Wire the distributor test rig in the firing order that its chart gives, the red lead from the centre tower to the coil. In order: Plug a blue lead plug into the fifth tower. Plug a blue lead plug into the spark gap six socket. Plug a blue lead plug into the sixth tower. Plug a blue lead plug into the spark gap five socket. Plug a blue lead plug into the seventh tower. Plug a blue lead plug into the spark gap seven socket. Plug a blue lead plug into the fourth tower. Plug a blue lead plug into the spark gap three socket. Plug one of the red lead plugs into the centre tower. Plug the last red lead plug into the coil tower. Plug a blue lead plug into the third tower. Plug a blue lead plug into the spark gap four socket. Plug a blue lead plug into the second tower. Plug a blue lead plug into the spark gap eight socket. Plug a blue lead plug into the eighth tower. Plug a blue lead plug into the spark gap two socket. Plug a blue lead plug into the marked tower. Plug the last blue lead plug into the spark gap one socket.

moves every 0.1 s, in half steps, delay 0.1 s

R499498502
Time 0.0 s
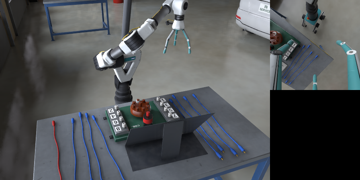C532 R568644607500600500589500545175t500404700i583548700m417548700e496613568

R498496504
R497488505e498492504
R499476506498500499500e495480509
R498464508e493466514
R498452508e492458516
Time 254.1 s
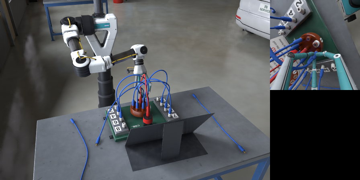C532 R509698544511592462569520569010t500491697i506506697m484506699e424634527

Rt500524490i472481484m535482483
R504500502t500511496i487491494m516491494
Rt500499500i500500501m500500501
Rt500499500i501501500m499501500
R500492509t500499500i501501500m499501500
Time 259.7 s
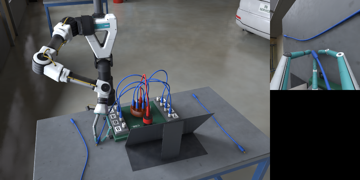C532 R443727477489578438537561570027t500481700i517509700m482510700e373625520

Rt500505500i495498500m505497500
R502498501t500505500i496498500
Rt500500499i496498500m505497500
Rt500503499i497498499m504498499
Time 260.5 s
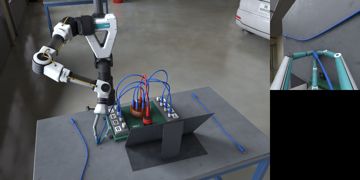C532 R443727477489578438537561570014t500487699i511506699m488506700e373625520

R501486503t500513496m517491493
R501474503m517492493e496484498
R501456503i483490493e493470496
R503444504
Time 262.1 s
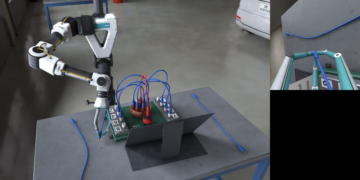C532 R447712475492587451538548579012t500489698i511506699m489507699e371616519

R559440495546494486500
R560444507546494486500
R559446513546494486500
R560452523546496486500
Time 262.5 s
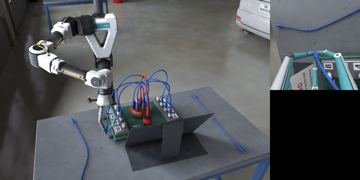C532 R458702475501598478538520590012t500489698i512506699m489507699e376614518

R558456526546496486500t500509497i481493492m519493492
R560460532546496486500
R557460533545494488500
R556466534543494487500
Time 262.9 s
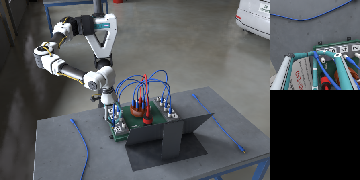C532 R467696480507600501537496593012t500489698i512507699m489507699e381615517

R552474534540496489500
R543492534530498491500
R532508533522498493500
R522518527
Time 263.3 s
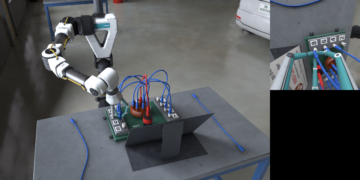C532 R476692486513596524533473590012t500489698i512507699m489507699e391618517

R511520522
R507512513t500508498i480493492
hold
hold
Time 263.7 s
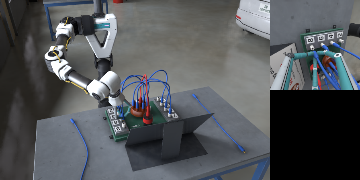C532 R478695490515594529532467589012t500489698i512507699m489507699e393621517

hold
R499506502503500499500
R499514502504500500500
R497520501506500501500
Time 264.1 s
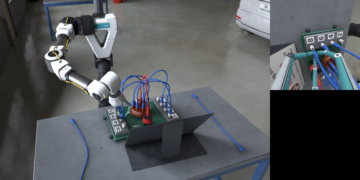C532 R478695490515594529532467589012t500489699i512507699m489507699e393622518

R499522502506500501500
R501520503t501507498i479494492
R504516505
R508512506
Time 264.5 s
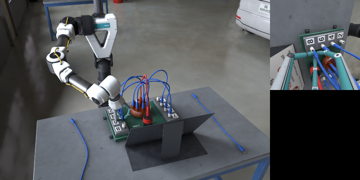C532 R478699490515593533532464588012t500489699i512507699m489507699e394624518

R510510507
R508510506
R503512504
Rt501507498m519494493
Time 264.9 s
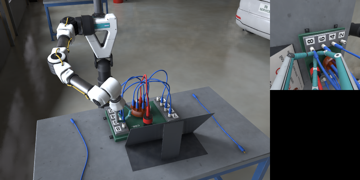C532 R479701491515593533532464588012t500489699i511507699m489507699e395625518

hold
hold
hold
R500510504498500499500t501509497i473489488m524491490
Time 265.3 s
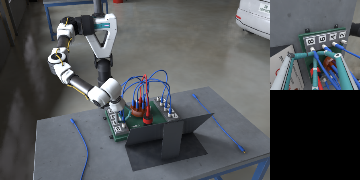C532 R479702491515593533532464588012t500490698i511508699m489508699e396625518

R498514504t501519492i462483480m536485482
R498514504496500498500t501522491i459481477m539483479
R501510503t501516494i468485484m530487486
R501506503t500504499i489494496m510495496
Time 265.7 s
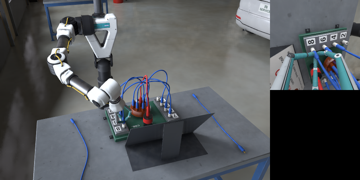C532 R479703491516594532532465588011t500492697i511508699m489508699e395626518

R501502503502500501500t500498501i501500500m499500500
R501498503508498502500t500497501i501500500m499500500
R503494504514496503500t500497501i501500500m499500500
Rt500497500i501500500m499500500
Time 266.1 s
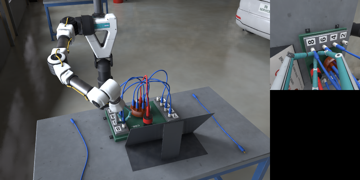C532 R479703491515593535531462587016t500489698i513509699m487509699e396626519

R503494504508498502500t500496500i502501500m498502500
hold
Rt500496501i498498500m502498500
Rt500497501i497497500
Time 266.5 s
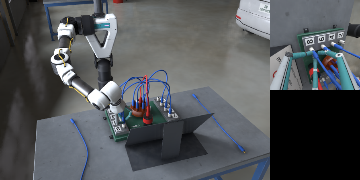C532 R479702491514591538531459586021t500485698i515510699m485510699e399626519

Ri496497500m503497500
Ri496497500m504497500
Rt500502500i497498499m503498499
R501498503t500511497i486492494m514492494
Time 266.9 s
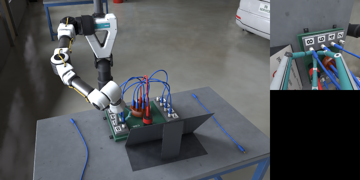C532 R479702491514591538531459586018t500482699i512507700m488507700e399626519

Rt500521492i473485487m526485487
Rt500527488i464480480m536480480
Rt500525489
Rt500523490
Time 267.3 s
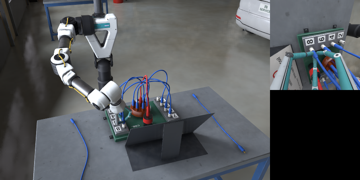C532 R479702491514591538531459586011t500488697i510505699m490506698e399626519

Ri464480480
Rt500522491
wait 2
R503498504496500503500
R503500506494500506500
R503506506
R503512504497500505500
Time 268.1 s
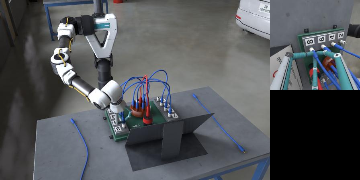C532 R479703491512592537531461587011t500488697i510505699m490506698e399626519

R501518503
R500524500
R499530502t500521492i463480480
R499532502
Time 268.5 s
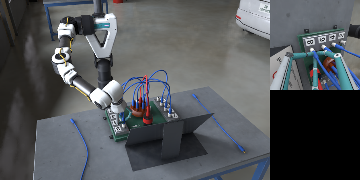C532 R479703491511593536532462587011t500489696i510507699m490507698e400626519

R499530502
Rt500522491i466479481m534479481
R500516504
R500508504
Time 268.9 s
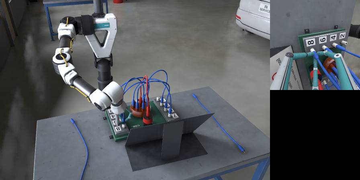C532 R479705491512593536532462587011t500490696i510507698m491508698e401627519

R501500507
R501496507
R501496507
hold
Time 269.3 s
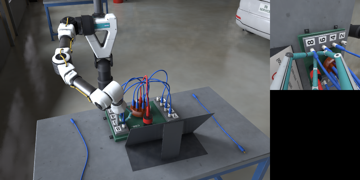C532 R479704491511593536532462587011t500489696i510506698m490507698e401626519

hold
Rt500518493i473485487m526485487
R500500504t500506498i491495497m509495497
Rt500499500i501500500m500501500
R499500502t500499500i501501500m499501500
R498494495t500499500i501501500m499501500
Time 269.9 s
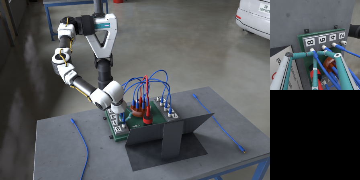C532 R479704491511593536532463587013t500487697i511506699m489507699e400626519

R494484486t500499500i501501500
R486470467i501500500
R476462456t500502500i499499500m502498499
R457466461t500504500m504497499
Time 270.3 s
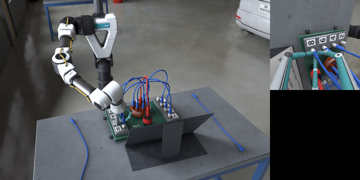C532 R478703489511593536532462587019t500486697i513508699m486510700e401625519

R438480481t500501501i502501500m499500500
R415500507t500496501m497501500
R395516531t500495502i503502500m496502501
R385528546501500503500t500496502
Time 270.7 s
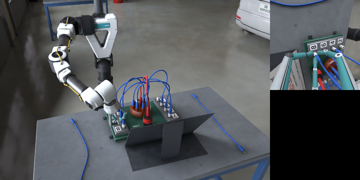C532 R469699484511593536532463587017t500487697i514508699m487508699e394623518

R382532551503500504500t500497501
R383532554507500513500m499500500
R386534553510498519500t500499500
R389534552514498530500
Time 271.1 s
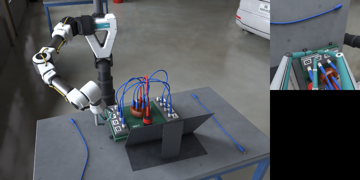C532 R450704491509593536533463587023t500482699i515509699m485509699e373625520

R389536552517496536500
R390534550518496539500
R390534550520496540500
R390536550519496542500
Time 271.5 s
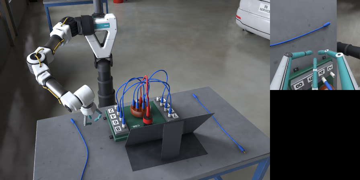C532 R430710500492590544538462584024t500482699i515509699m484509699e366626522

R389536552517496541500
R391536551517496541500
R398534548514496537500e491510504
R419526538514498530500e497500501
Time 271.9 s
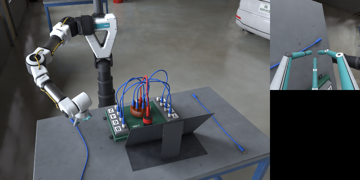C532 R410716508472581552545463581024t500482699i515509699m484509699e364628523

R440518527508498523500e502492496
R467508516e505490496
hold
hold
